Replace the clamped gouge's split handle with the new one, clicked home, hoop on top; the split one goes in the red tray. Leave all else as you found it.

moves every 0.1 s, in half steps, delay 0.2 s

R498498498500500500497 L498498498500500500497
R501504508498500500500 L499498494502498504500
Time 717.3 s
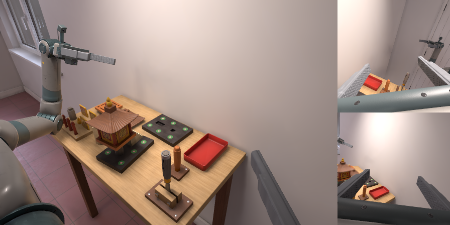C532 R548554308502507600600490498128e543633236 L440563445590507456462459417128e359638457

R504512522496502500494 L503496488503496510493
R513526547492502503500 L507494475506492519500
R520540570488504503492 L514494464509488529492
R528552591484506504500 L519494454514486535500
R533560603482506504493 L523496449517482540492
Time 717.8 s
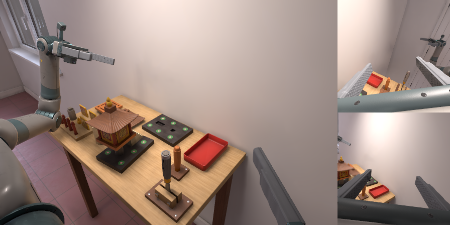C532 R550557314503511599600492498111e543634237 L442562442590516460469458415110e357631459

R536564611483508506500 L524500447517482542500
R537566613483508506493 L526506445515480545496
R535566615483508506500 L537516434515482543500e551384527
R535566613481508506491 L551526416515482541495e581392521
R528568608481508506500 L566538402514484539500e610398512
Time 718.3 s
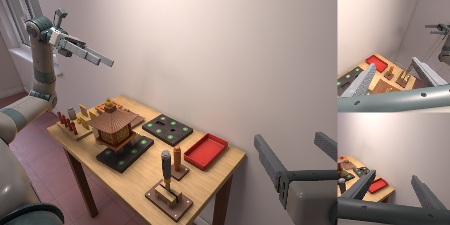C532 R557570337507524597600495494097e544631236 L448563431585547474493462408098e358607467

R517574599477508507493 L573550397514484535496
R501570578473510507500 L577558397512486533500
R486560554467512510492 L575564399512486533496e613406486
R477550531461516510500 L576566401512486533500e616404477
R471546513459516513494 L574568403512486533496e611394466
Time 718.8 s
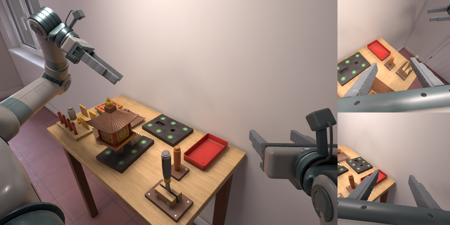C532 R560585356511541591599498489073e549618236 L464573411571569488512471405085e382587468

R466544506459516513500e538440552 L576568403512488533500e624402454
R464544502461514512497 L576568403512488533496e622400442
R466536502465514510500 L576566403512488533500e633416431
R472528499473510507500 L576566401511486531496e630414417
R478516498480506504500 L574564403509486531500e629426407
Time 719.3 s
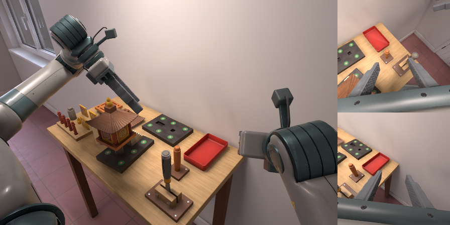C532 R555595358515566574597502478064e556606246 L480587392553585501527485405077e407566458

L572562406509486529500e626442400
R492500499 L561554417509488527500
L549542434506492521500
L529528457504496514500
L514512478
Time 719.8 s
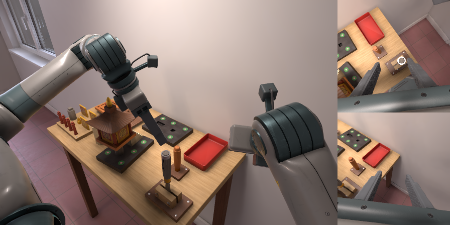C532 R552597358516572568597502475064e558605252 L494600374533594512538499407073e432554439

L503504492
hold
hold
L498498498
hold
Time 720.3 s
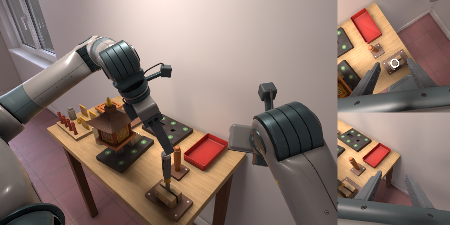C532 R552597358516572568597502475064e558605252 L496602372531594513538500408073e436554436

hold
R494496501 L494496499
hold
R494496499 L494496499
R496496498
hold
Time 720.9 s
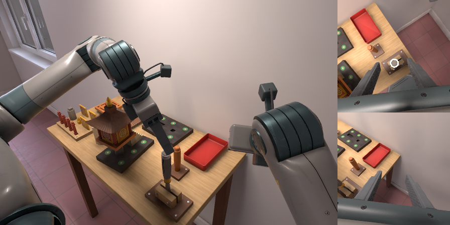C532 R552597358516572568597502475064e558605252 L496602371531594513538500408073e436554436

hold
L498514500500498500485
L500532500500498500476
L500548500
L502552500500500500496
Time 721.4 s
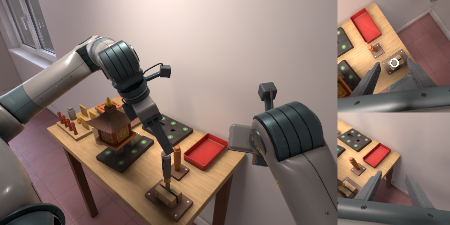C532 R552597358516572568597502475064e558605252 L496603371531594513539500408049e436555436

L500550500
L498544500
L496528500
L496514500
hold
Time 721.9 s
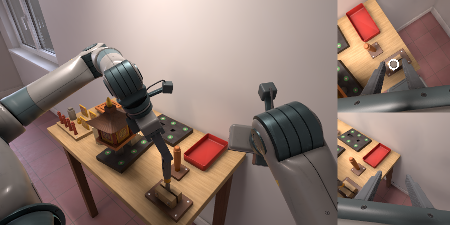C532 R552597358516572568597502475064e558605252 L497613371530594513539500408045e437561437

L498500500500500498460
L498498500500500498460
L498498500500500500469
hold
hold
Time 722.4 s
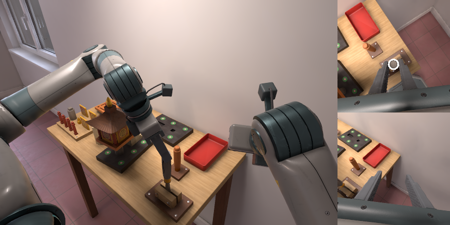C532 R552597358516572568597502475064e558605252 L497614371531594513539500408026e437562437

hold
R482500504498502500500 L496480500
R465502508494504503497 L492460503
R435506517486506504500e521482566 L473442515
R412508524481506506500e526458586 L447438532
R393510530477508507500e527430598 L415454554e419462551
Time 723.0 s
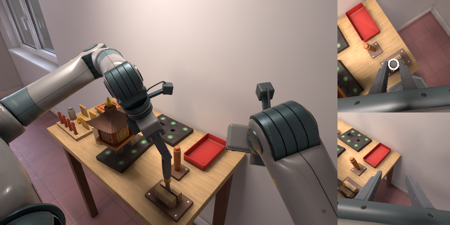C532 R549597358516573566596502474061e560604257 L496610372530594513539500408026e436559437

R381512531473510507497e524408604 L393476566500502500500e393462566
R375512530473510509500e516392609 L379492574500502500500e377476574
R375512530471510509500e508384612 L373500574
R374514528471510509500e496372611 L377502574500502502500
R376514528471510509496e486372612 L385502571500502502500
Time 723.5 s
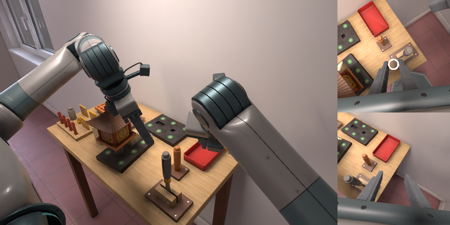C532 R527600364516584552594502467058e564585279 L479604383532594513538500408026e415552450

R380514527473510509500e475392623 L404502559
R390512524475508509500e469414620 L426502544
R410508520481506506500e471438602 L454502525
R433506513487504506500
R461502508492504503500
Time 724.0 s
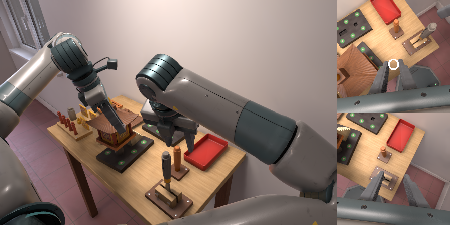C532 R503603370514593533592500461054e559563303 L458604396531594512537500407026e395555459

R480502502496502502500
hold
hold
R498498498
hold
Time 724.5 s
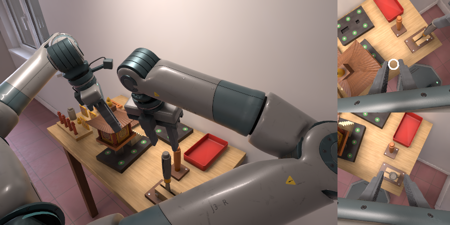C532 R497604372513595529591500459054e557560309 L457605396531594512537500407026e394555460

hold
hold
R500498498 L500498498
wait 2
R500512498500500500495
R498526498500500500491
R498546498
R498560498500498500500
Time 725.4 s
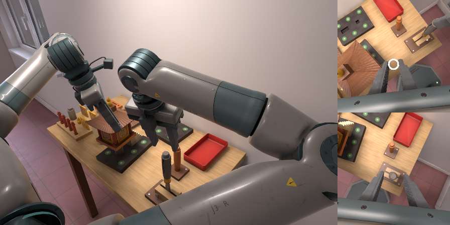C532 R497606371513595529591500459045e557562309 L457605396531594512537500407026e394555460

R498570498
R498570498500498500497
R498562498
R498548498
R498530498
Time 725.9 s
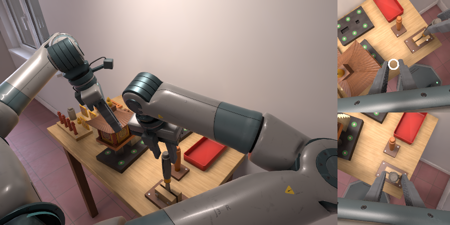C532 R497619371513595528592500460042e559571310 L457605396531594512537500407026e394555460

hold
hold
R498498498500500500460
R498498498500500500460
R498498498500500500462
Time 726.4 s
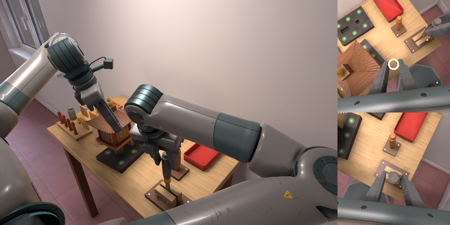C532 R497623371513595529592500460038e559574310 L457605396531594512537500407026e394555460

R500498498
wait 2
R500486498
R500472498
R500454498e495466494
R498438496
R498438498
R498442500
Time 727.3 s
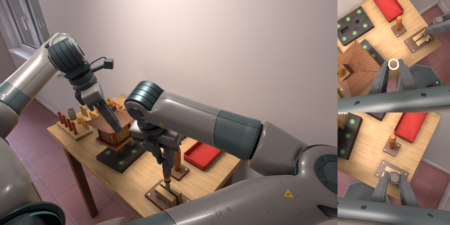C532 R497619371513595528591500460027e559569309 L457604396531594512537500407026e394555460

R498460500
R498478498
hold
hold
hold
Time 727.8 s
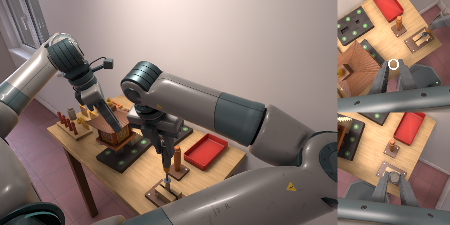C532 R497610371513595528592500460027e558565309 L457605396531594512537500407026e394555460

R507498513502502500500
R519498530504502498500
R539498558508504497500
R553498581511504495500
R567502599513506493500
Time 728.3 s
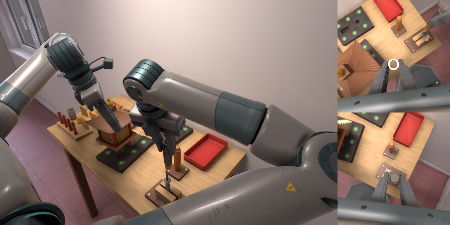C532 R500610375514595530591500459027e558566309 L457604396531594512537500407026e394555460

R574506609515506492500e500530518
R577514612515506490500e500534522
R577522612517506490500e500538522
R577532610515504490500e499542526
R574542609515504492500e499544524
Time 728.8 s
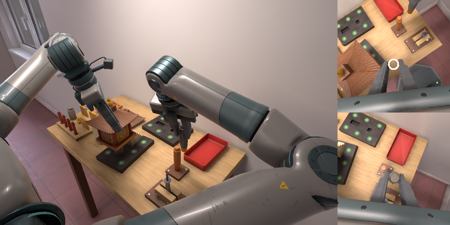C532 R514612397519591537589500455027e558572313 L457604396531594512537500407026e394555460

R572554607515504492500e495552531
R570562603515506492500e495558531
R567566599515506492500e495558529
R565568597515506492500
R564568592513504493500
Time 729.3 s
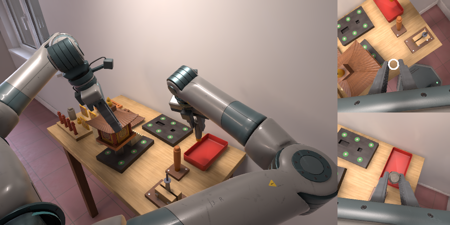C532 R529623419524586545588500452027e557582319 L457605396531594512537500407026e394555460

R558566586513504493500
R548554571
R536540552510502495500
R520520532
hold
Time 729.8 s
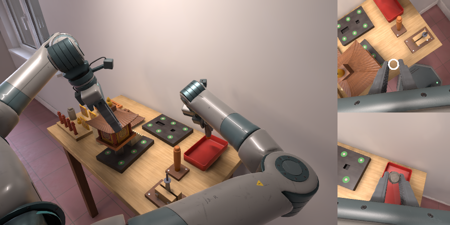C532 R540636436529582550586500450027e555591325 L457605396531594512537500407026e394555460

R500500504
hold
hold
R500512498500500500507
R500528498
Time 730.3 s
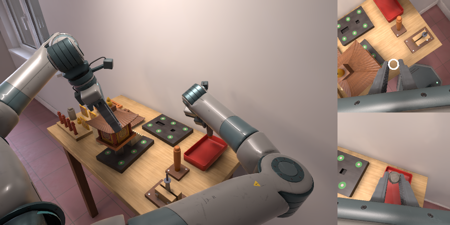C532 R541637438530581551586500450027e555593326 L457605396531594512537500407026e394555460

R500548496
R497558494498500500500
R488558481494500503500
R478552466489500505500
R473546455483500510500e500510498
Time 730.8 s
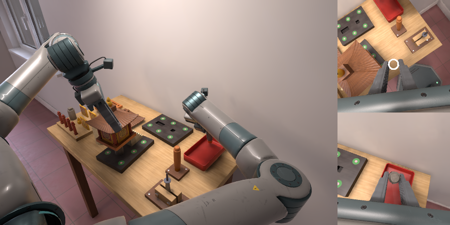C532 R541646437529581550586500450027e555598325 L457605396531594512537500407026e394555460

R470546451475500515507e498500504
R475560456470500517500
R480560466470500519500
R483550476473500515500
R488540483481500512500
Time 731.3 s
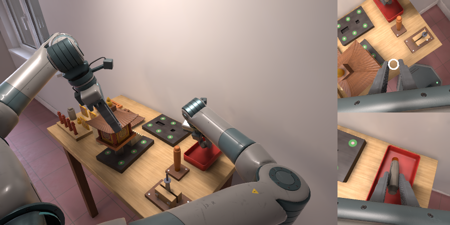C532 R536657429521591537586500450028e554599325 L457605396531594512537500407026e394556460

R493524491489500507500
hold
hold
hold
R498500498500500500510
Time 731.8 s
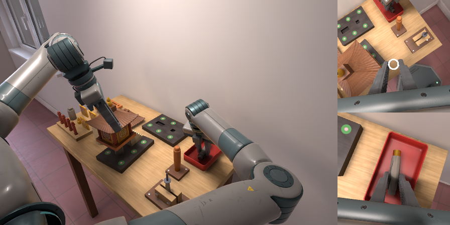C532 R535662427516594529586500450027e553601328 L457604396531594512537500407026e394555460

hold
hold
R500496500
R500494500
R500480498
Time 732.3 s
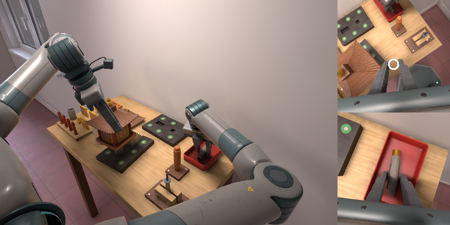C532 R535663427516595528586501450037e553601328 L457605396531594512537500407026e394555460

R498462498
R493434495
R487410489498498500503
R478388482498496500500
R469380475498494500500
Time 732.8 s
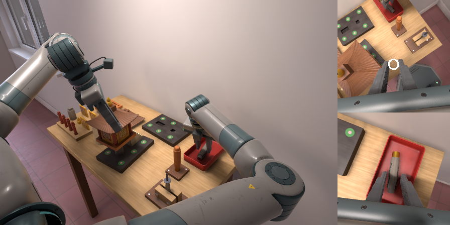C532 R535654426516594529586501450040e554596328 L457605396531594512537500407026e394555460

R454382465500492500500
R438396452498492500510
R421416438498490500500
R410438429498488500506e504460485
R405460426498488500500
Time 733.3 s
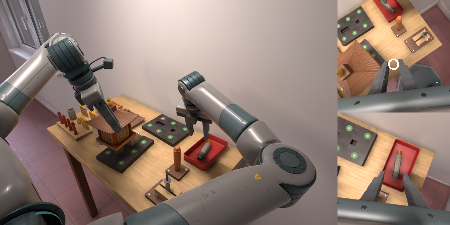C532 R525632419515595529589500454050e555585326 L457605396531594512537500407026e394555460

R408476428498488500503
R423488438496490502500
R440496452
R465500472498496502500
hold
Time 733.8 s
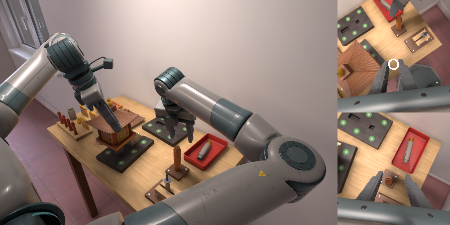C532 R508626405512595529592500461059e555580324 L457604396531594512537500407026e394555460

hold
hold
hold
R498512496500500500493
R496526496500500500486
R496546496
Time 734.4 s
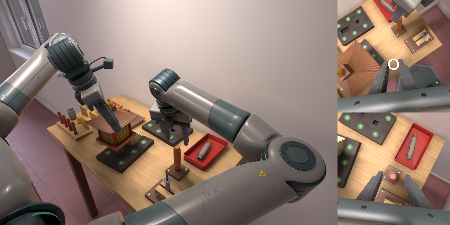C532 R506627404512595529592500462058e555580324 L457605396531594512537500407026e394555460

R496560498
R498568498
R496572498500500500497
R498562498
R498550498
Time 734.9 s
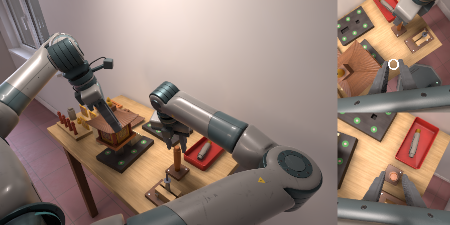C532 R506639404512595529592500462042e556588324 L457605396531594512537500407026e394555460

R498530498
R498514498
hold
R500498498500500500460
R500498498500500500460
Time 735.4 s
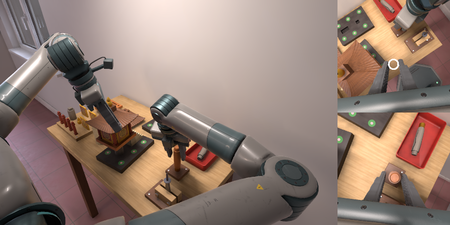C532 R506646404512595529592500462042e556592324 L457605396531594512537500407026e394555460

R500498498500500500472
hold
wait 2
R498482498
R498464498
R498432496e498454504 Le500504502
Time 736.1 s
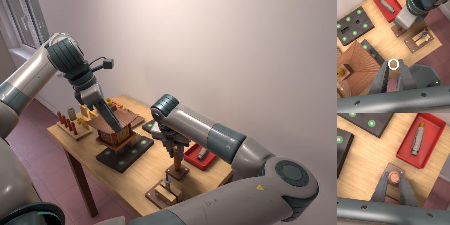C532 R506645403511595529592500462027e556592323 L457605396531594512537500407026e394555460

R497408492e498440502
R494388485e498426498
R491382473
R485384453
R479394434498502500500
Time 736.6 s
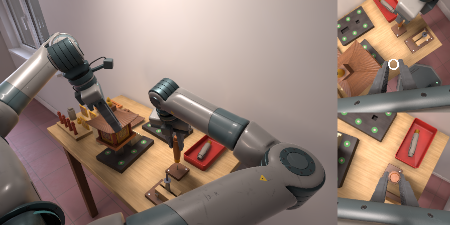C532 R505628402512595529592500462027e556580323 L457605396531594512537500407026e395555460

R472418411
R468442395498504498500
R467468387
R468484389
R472494409500502500500
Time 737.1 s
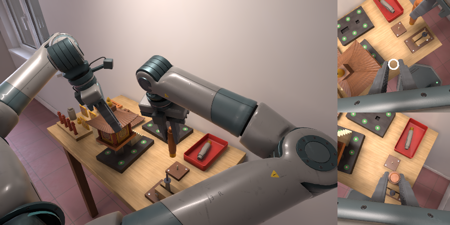C532 R500612385513595529592500460027e557569316 L457605396531594512537500407026e394555460

R478500430
R487502457
hold
R497500492
hold
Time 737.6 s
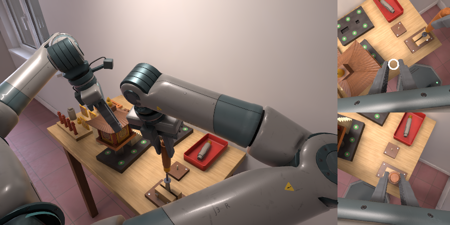C532 R497611371513595529591500460027e558567310 L457605396531594512537500407026e394555460

hold
R496506500
R496514500
R496524500
R498528500e504520500
R498536498e504522498
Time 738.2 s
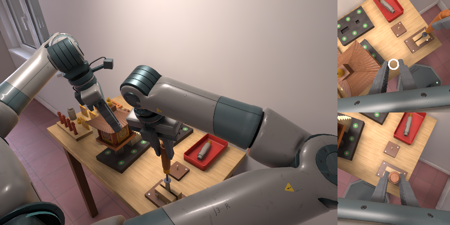C532 R496613371513595528591500460027e558568310 L457605396531594512537500407026e394555460

R498542498
R498544498
R498540498
R498536498
R498530498
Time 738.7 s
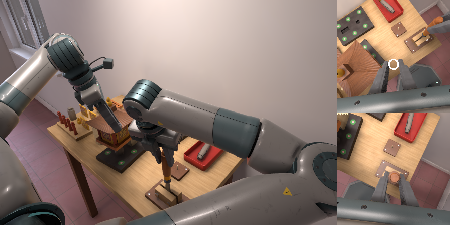C532 R496622371513595528591500460027e559573310 L457604396531594512537500407026e394556460

R496524498
hold
hold
hold
hold
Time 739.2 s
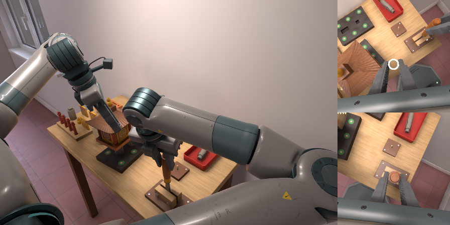C532 R497624371514594530591500459027e559575310 L457605396531594512537500407026e394556460

R496508498
R496500498
R496496498496500502500
R496492498
hold
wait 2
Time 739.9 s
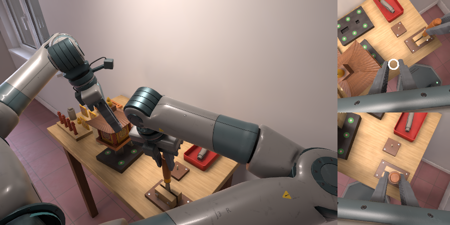C532 R497624371513595528591500459027e559575310 L457605396531594512537500407026e394556460

R496496498500500500519
R498494500500500500521
R498484498
R500464500500500500504
R500432498
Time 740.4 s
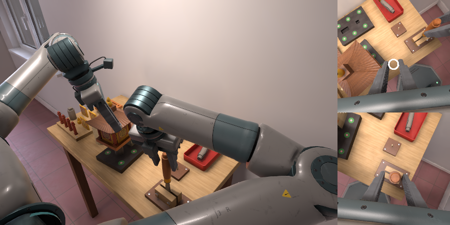C532 R496623371513595528591500459048e559574310 L457604396531594512537500407026e394555460

R504404496
R524400479500504500500e497436454
R552410462500510500500e504436409
R584438440500516500500e512464372
R603462428500520500503e515494358 L502500496
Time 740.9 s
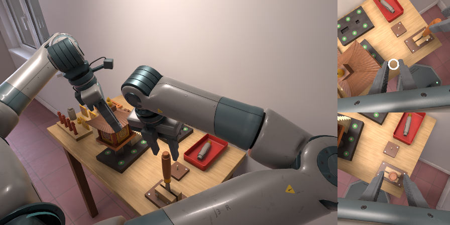C532 R499609370513595528591500458052e559563304 L457604397531594512537500407026e394555460

R612480421500522500500 L515500488
R614486421500522500500 L532498478
R616488419500522500500 L558496461
R616490419500522500500 L580496445
R612490421498522500500 L599496433
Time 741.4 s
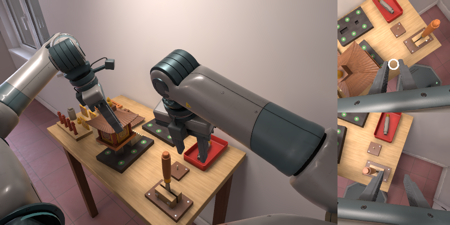C532 R520602356516595526584500446055e561566275 L460605395531594512537500407026e400555458

R605490426498522498500e487528397 L611498425
R584490440498518498500 L614496423500498498500
R561492455500514498500 L613498425
R533494474 L601500433
L586506442
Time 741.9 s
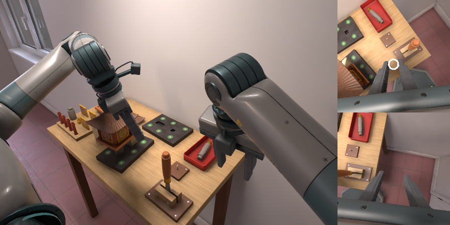C532 R542600341519595523576501434055e559571255 L481604381530595513538501407026e424552444

L560516459
L534526476
L513522491
L502514496500500498500
hold
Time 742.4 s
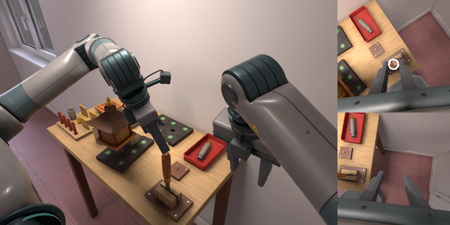C532 R545600339520595523574500433055e558572253 L496607371530594513538500408026e435554436

hold
hold
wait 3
R496498502 L496496502
hold
hold
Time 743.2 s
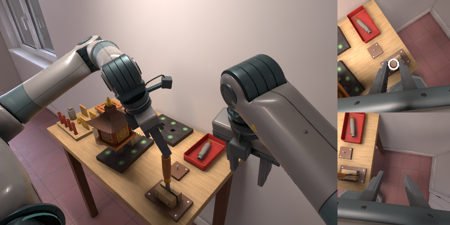C532 R545600339520595523574500433055e558572253 L497608371531594513538500408026e435554436

hold
hold
L498502498
L498508498
L498512498
L498512500
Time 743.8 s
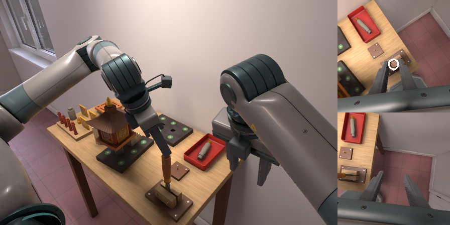C532 R545600339520595523574500433055e558572253 L497609371531594513538500408026e435554436

L496512500
L496512500
L496512500
L498512500
hold
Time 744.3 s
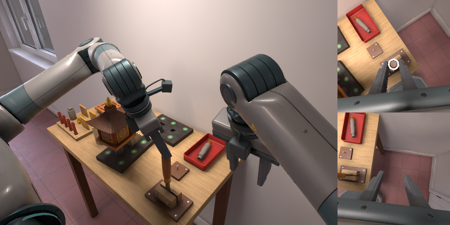C532 R545600340520595523574500433055e558572253 L497612371531594513538500408026e436556437

hold
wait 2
L496502500
L496506500500500500520
hold
hold
